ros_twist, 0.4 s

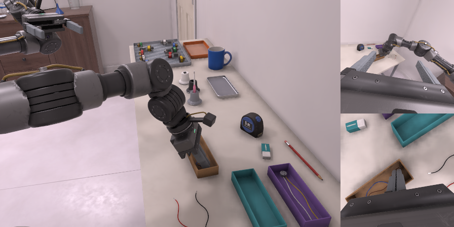R 773 -296 25, 40 -23 -89, -50 -87 0, 1. L 476 43 345, 48 -87 -13, -86 -49 14, 110. Camera 514 -847 555, 25 82 -52, 94 -33 -6

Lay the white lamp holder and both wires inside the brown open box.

right_twist: {linear: {x: 0.000, y: 0.000, z: 0.000}, angular: {x: 0.00, y: 0.00, z: -0.02}}
right_gripper: {position: 0.013}
left_twist: {linear: {x: 0.000, y: 0.000, z: 0.000}, angular: {x: 0.00, y: 0.00, z: 0.00}}
left_gripper: {position: 0.110}
